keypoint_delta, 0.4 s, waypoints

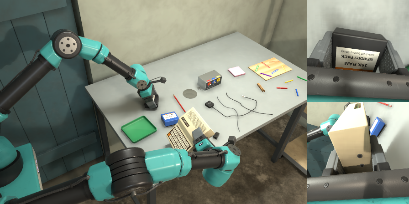R 181 866 739, -19 11 98, 58 82 2, 38. L -6 1011 1104, 42 91 -4, -9 0 -100, 75. Camera 1038, 0 68 73, 100 1 0

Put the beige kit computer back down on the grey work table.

R512561489522514501467458499 L500500500498501481502501519
